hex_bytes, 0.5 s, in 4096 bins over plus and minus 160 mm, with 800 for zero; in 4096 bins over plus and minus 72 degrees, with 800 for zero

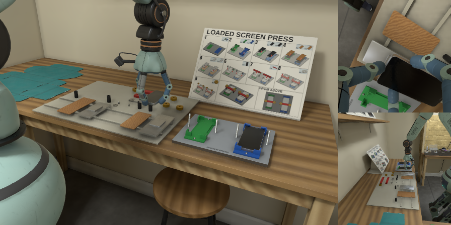R -53 320 775, -3 100 -3, 41 4 91, 47, tips 0 -24 145, 32 16 146, -32 16 147. Base. Camera 424, 1 42 91, 100 -3 0

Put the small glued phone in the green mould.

23787D802800800800C568007F381080080080080D806800800800800
